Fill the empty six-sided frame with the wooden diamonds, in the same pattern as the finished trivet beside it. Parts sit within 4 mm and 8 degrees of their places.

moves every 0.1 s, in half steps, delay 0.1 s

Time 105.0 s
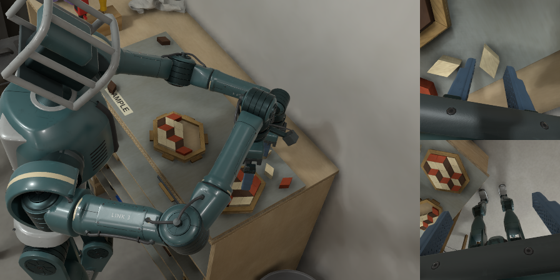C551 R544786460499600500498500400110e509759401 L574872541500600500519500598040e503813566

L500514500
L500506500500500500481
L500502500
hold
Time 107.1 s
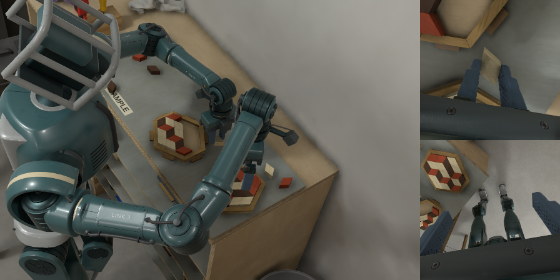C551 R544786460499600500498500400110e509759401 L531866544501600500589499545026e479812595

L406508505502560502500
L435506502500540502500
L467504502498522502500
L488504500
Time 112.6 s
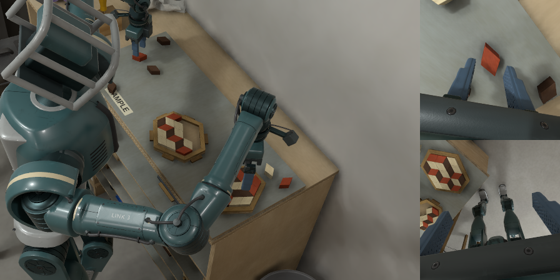C551 R544786460499600500498500400110e509759401 L467872643500600500540500591040e430757612

L502524500
L500512500
L498506500500500500481
hold
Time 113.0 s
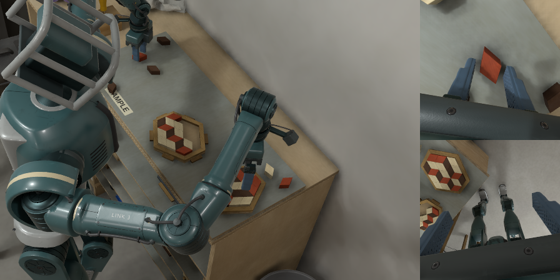C551 R544786460499600500498500400110e509759401 L467877643500600500542500591038e432761613

hold
hold
L500498500
L500484500
L500468498
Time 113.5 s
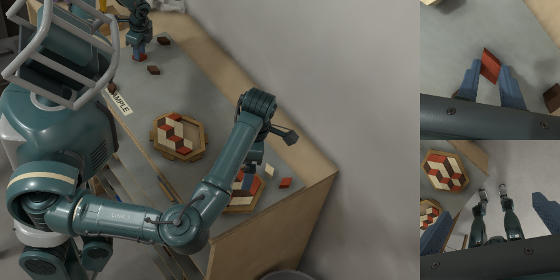C551 R544786460499600500498500400110e509759401 L467877643500600500542500591026e432761613

L501456496e478474490
L506450491
L520462467
L534482439
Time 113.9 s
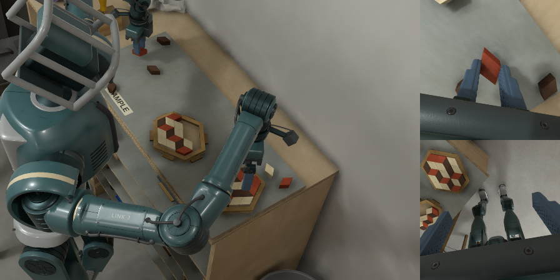C551 R544786460499600500498500400110e509759401 L468868642500600500542500591026e428756611

L548496415
L555500402500502500500
L558502399e522502504
L558502399e517520509
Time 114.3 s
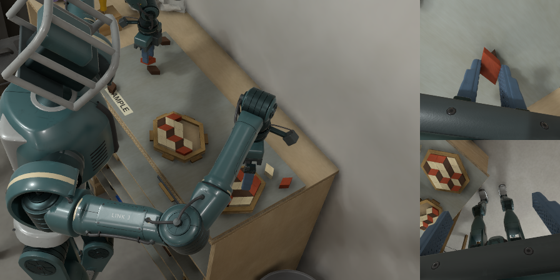C551 R544786460499600500498500400110e508759401 L477865626500600501542500591026e431752610

L558502397
L558502397
L556502399
L558500399498502500500
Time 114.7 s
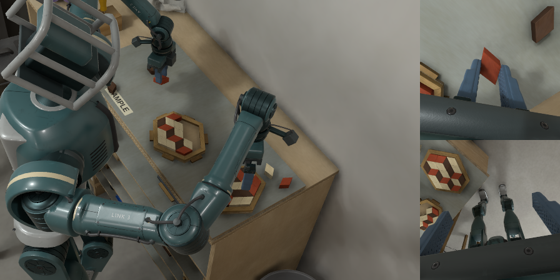C551 R544786460499600500498500400110e509759401 L489866603500600500543500590026e436758613

L558502399
L555504401
L552506406500500500500
L546508419
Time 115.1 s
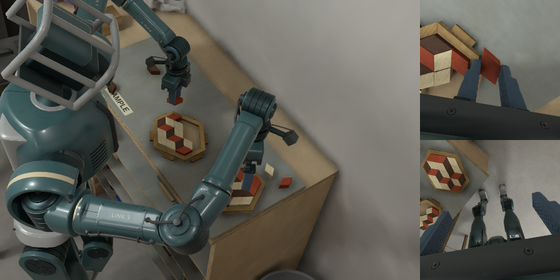C551 R544786460500600500498500400110e509759401 L502866581500600500544500590026e444776615

L531506445
L515504472
L506502489
hold
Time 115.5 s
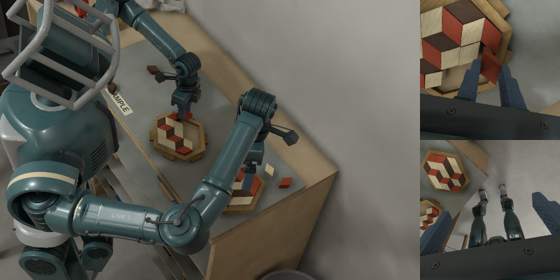C551 R544786460499600500498500400110e509759401 L509867569500600500544500590026e451791613

hold
hold
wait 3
L500506498
L500512500
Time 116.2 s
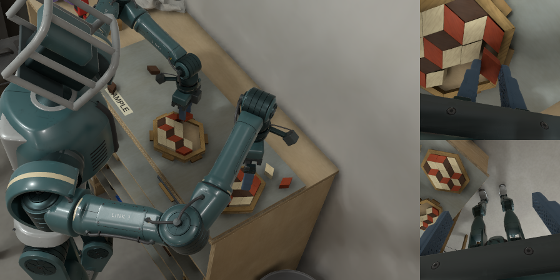C551 R544786460499600500498500400110e509759401 L509867568500600500544500590026e451792613

L500518500
L498518500
L492512499
L486506497
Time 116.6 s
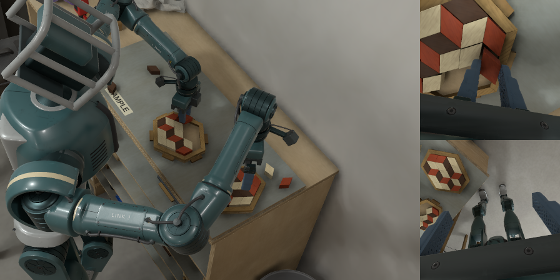C551 R544786460499600500498500400110e509759401 L509870568500600500544500590026e452793613

L488504498
L496508499
L498510500500500502500
L498510500
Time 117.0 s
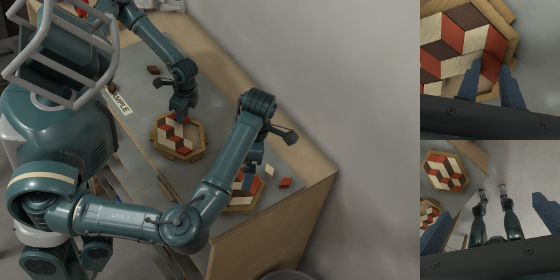C551 R544786460499600500498500400110e509759401 L507872568500600500544500590026e451793613

hold
hold
hold
L500502500500500500514
L500502500500500500508
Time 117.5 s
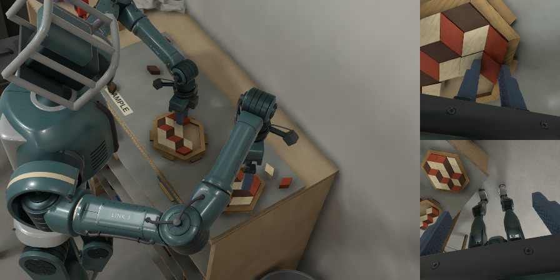C551 R544786460499600500498500400110e509759401 L507873568500600500544500590026e451793613

L500500500
hold
L500496500
L500490500
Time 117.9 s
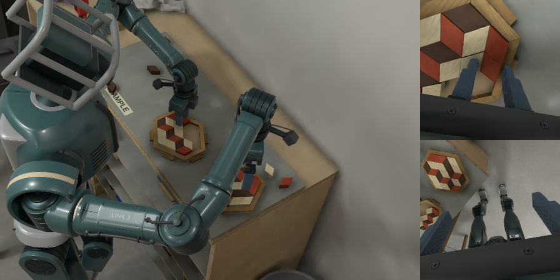C551 R544786460499600500498500400110e509759401 L507873568500600500544500590034e451793613

L500482500
L498476502
L479476514500504500503
L447486533500512500500
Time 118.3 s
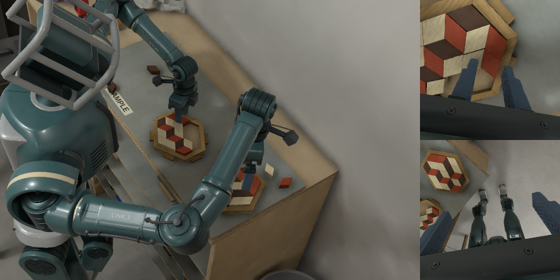C551 R544786460499600500498500400110e509759401 L506869568500600500544500590034e450791613

L415494551500516500500
L395498562500520500500
L385498568500522500503e451362481
L383498570500522502500e459378470
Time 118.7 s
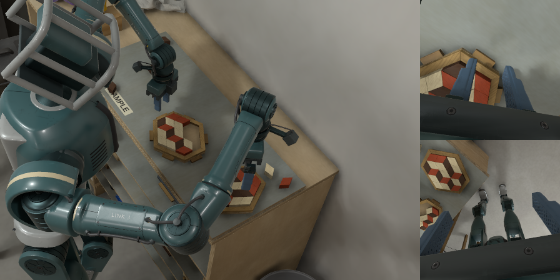C551 R544786460499600500498500400110e509759401 L487868580500600500555500583040e441768615

L385500570500522502500
L383502570500522500500
L390504567500520500500
L401506561500518500500
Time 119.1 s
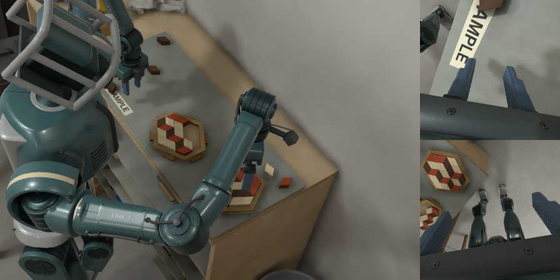C551 R544786460499600500498500400110e509759401 L461868595500600500568500573040e434744608

L424506547500516502500
L454506528502510502500
L477504512
L493502503500500500500
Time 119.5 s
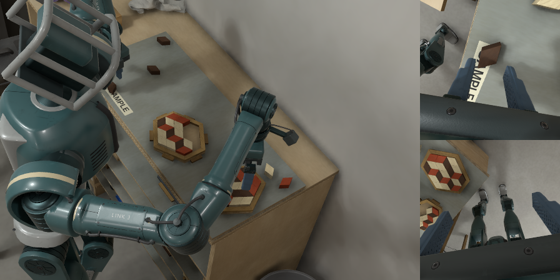C551 R544786460499600500498500400110e509759401 L447869604500600500575500567040e435739605

hold
hold
L500502500
hold
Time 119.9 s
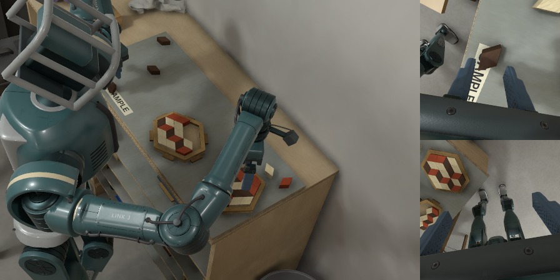C551 R544786460499600500498500400110e509759401 L447869604500600500575500567040e435739605

hold
hold
L500516500
L498532500
L498534502
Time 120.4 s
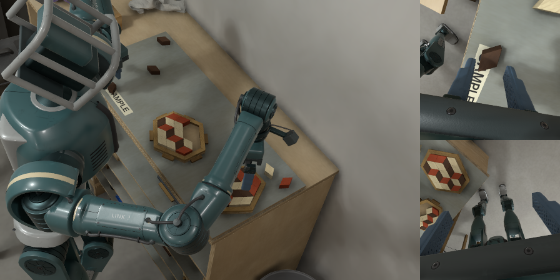C551 R544786460499600500498500400110e509759401 L447870604500600500575500567040e434741606

L498524502
L500514500
L500506500500500500481
hold
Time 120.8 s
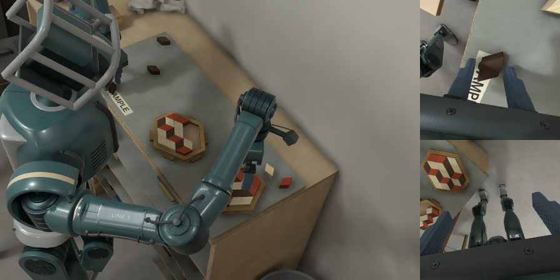C551 R544786460499600500498500400110e509759401 L446876604500600500575500567040e431747608

hold
hold
hold
hold
L500498500
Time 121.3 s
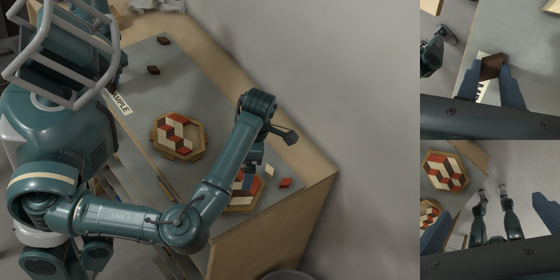C551 R544786460499600500498500400110e509759401 L446876604500600500575500567026e431747608

L500486498
L502470498
L504456499500502500500
L509452494500504500500
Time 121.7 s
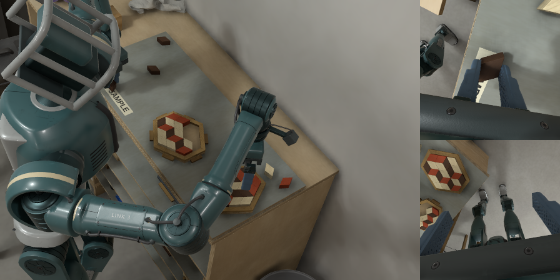C551 R544786460499600500498500400110e509759401 L446872604500600500575500566026e432744607

L535466476500510500500e525468484
L563484457500518500500e519494497
L586496445500524500500e514518511
L600500435498528500500e516536521
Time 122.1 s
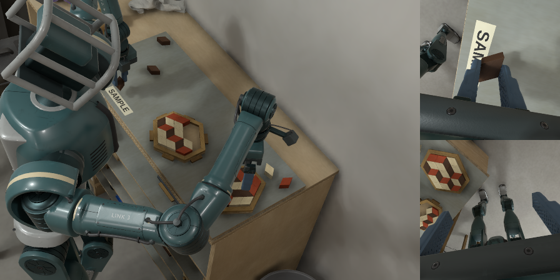C551 R544786460499600500498500400110e509759401 L456866598500600501581500559026e437737604

L604500432498530500500
L604500432500530500500
L606500432500530500500
L604500434500530500500
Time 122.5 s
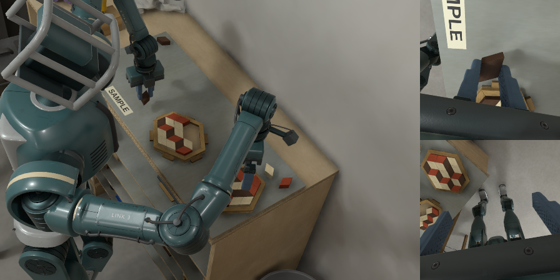C551 R544786460500600500498500400110e509759401 L478865583499600500592501539026e441748609

L600502435500528498500
L597504439500526498500
L592504444500526500500e526684493
L583506448500524500500e544656472
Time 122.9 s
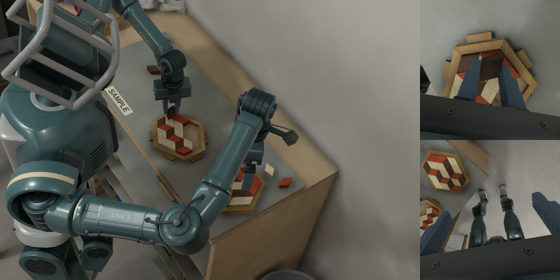C551 R544786460500600500498500400110e509759401 L500866569500600500598500519026e445779615

L560506460500518500500e542602469
L531506477500510500500
L512502490
L505502497
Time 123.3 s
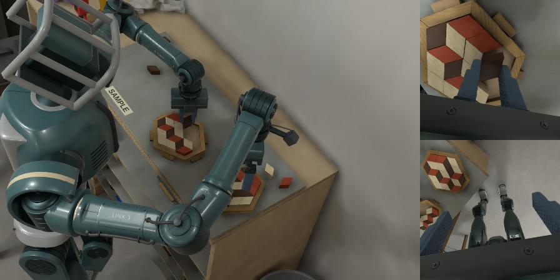C551 R544786460499600500498500400110e509759401 L511867562500600500600500507026e453803610

hold
hold
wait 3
L502506498
L502512498
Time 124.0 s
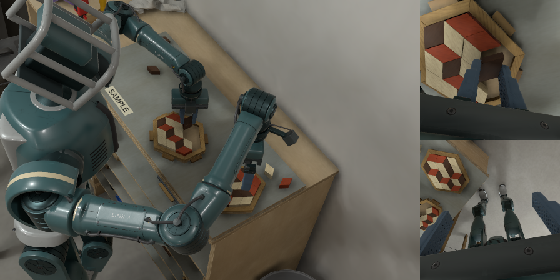C551 R544786460499600500498500400110e509759401 L512867562500600500600500507026e453804609

L502524498
L500530502
L495522505
L491510506
